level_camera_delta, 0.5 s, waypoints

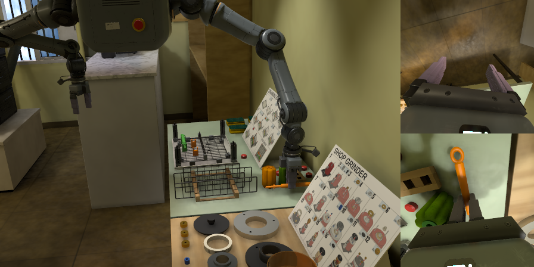R 319 705 1340, 0 100 0, 6 0 -100, 14. L -587 491 1789, 0 100 0, 30 0 95, 94. Base. Camera 742, -2 34 94, 100 4 0

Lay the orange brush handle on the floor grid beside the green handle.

R434427488500513500486 L500500500 B500500500
